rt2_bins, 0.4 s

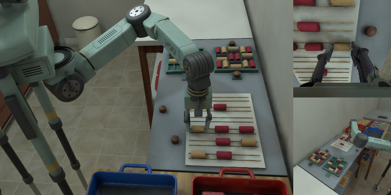R 634 -230 43, 0 0 -100, -93 36 0, 50. Base. Camera 372 -874 795, 12 74 -66, 96 -25 -11

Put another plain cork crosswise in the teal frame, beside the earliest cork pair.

0 128 128 131 128 128 129 169 128 128 128
